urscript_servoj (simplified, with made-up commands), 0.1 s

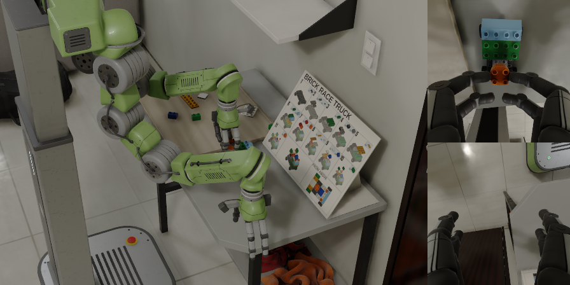R joints 55 -6 46 78 107 163 -30, 311 -530 101, 0 0 -100, 14 99 0, 126, tips 18 -74 147, 18 74 147, -18 74 147, -18 -74 147. L joints -44 5 51 54 125 141 -109, 425 -132 102, 0 0 -100, -14 -99 0, 25, tips 19 22 130, 18 -19 131, -18 -14 129, -18 14 128. Torso joints 651. Base. Camera -323 -1700 1439, 32 72 -61, 91 -41 0
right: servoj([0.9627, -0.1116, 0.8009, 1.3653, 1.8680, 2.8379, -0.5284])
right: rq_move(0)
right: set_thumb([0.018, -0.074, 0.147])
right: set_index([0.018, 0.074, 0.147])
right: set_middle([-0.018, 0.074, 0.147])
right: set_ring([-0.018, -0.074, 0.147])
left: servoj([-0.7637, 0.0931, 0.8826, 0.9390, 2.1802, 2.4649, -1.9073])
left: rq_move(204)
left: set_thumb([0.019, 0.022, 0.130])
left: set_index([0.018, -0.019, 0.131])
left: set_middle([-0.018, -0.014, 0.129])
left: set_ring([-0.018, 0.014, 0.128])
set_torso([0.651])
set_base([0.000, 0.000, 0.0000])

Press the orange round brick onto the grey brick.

left: servoj([-0.7666, 0.0916, 0.8812, 0.9414, 2.1843, 2.4624, -1.9067])
left: rq_move(234)
left: set_thumb([0.019, 0.019, 0.129])
left: set_index([0.018, -0.014, 0.128])
set_base([0.000, 0.000, 0.0002])
